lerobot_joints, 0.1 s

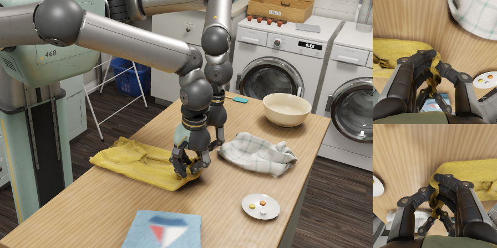R joints 110 -4 -124 69 -59 36 -32, 586 48 73, -7 9 -99, -94 -32 4, 1, tips 0 -8 143, 23 7 145, 0 11 146, -23 7 145. L joints 107 33 -113 98 -69 15 -6, 551 153 70, -1 -11 -99, 95 32 -5, 1, tips 0 8 143, 23 -6 145, 0 -12 147, -23 -5 145. Torso joints 741. Base. Camera 1120 -639 708, -55 67 -50, 75 65 6
{"right_j1.pos": 109.7, "right_j2.pos": -4.0, "right_j3.pos": -123.8, "right_j4.pos": 68.6, "right_j5.pos": -59.0, "right_j6.pos": 35.7, "right_j7.pos": -32.3, "right_grip.pos": 1, "right_thumb_x.pos": 0.0, "right_thumb_y.pos": -7.7, "right_thumb_z.pos": 143.0, "right_index_x.pos": 23.0, "right_index_y.pos": 6.9, "right_index_z.pos": 145.1, "right_middle_x.pos": 0.0, "right_middle_y.pos": 11.3, "right_middle_z.pos": 146.2, "right_ring_x.pos": -23.0, "right_ring_y.pos": 7.2, "right_ring_z.pos": 145.1, "left_j1.pos": 107.1, "left_j2.pos": 32.7, "left_j3.pos": -112.7, "left_j4.pos": 97.7, "left_j5.pos": -69.5, "left_j6.pos": 15.4, "left_j7.pos": -6.3, "left_grip.pos": 1, "left_thumb_x.pos": 0.0, "left_thumb_y.pos": 7.6, "left_thumb_z.pos": 143.1, "left_index_x.pos": 23.0, "left_index_y.pos": -6.2, "left_index_z.pos": 145.3, "left_middle_x.pos": 0.0, "left_middle_y.pos": -11.6, "left_middle_z.pos": 146.9, "left_ring_x.pos": -23.0, "left_ring_y.pos": -5.1, "left_ring_z.pos": 145.4, "t1.pos": 741.4, "forward.pos": 0.0, "left.pos": 0.0, "turn_left.pos": 0.0}

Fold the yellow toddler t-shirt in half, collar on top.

{"right_j1.pos": 112.3, "right_j2.pos": 0.5, "right_j3.pos": -120.3, "right_j4.pos": 77.3, "right_j5.pos": -59.6, "right_j6.pos": 32.1, "right_j7.pos": -29.1, "right_grip.pos": 0, "right_thumb_x.pos": 0.0, "right_thumb_y.pos": -4.1, "right_thumb_z.pos": 141.6, "right_index_x.pos": 23.0, "right_index_y.pos": 5.9, "right_index_z.pos": 145.1, "right_middle_x.pos": 0.0, "right_middle_y.pos": 6.3, "right_middle_z.pos": 145.1, "right_ring_x.pos": -23.0, "right_ring_y.pos": 7.1, "right_ring_z.pos": 144.7, "left_j1.pos": 109.1, "left_j2.pos": 33.7, "left_j3.pos": -110.8, "left_j4.pos": 103.2, "left_j5.pos": -71.2, "left_j6.pos": 14.5, "left_j7.pos": -2.1, "left_grip.pos": 0, "left_thumb_x.pos": 0.0, "left_thumb_y.pos": 3.2, "left_thumb_z.pos": 141.1, "left_index_x.pos": 23.0, "left_index_y.pos": -6.0, "left_index_z.pos": 145.3, "left_middle_x.pos": 0.0, "left_middle_y.pos": -6.4, "left_middle_z.pos": 145.3, "left_ring_x.pos": -23.0, "left_ring_y.pos": -5.4, "left_ring_z.pos": 144.9, "t1.pos": 741.4, "forward.pos": 0.0, "left.pos": 0.0, "turn_left.pos": 0.0}
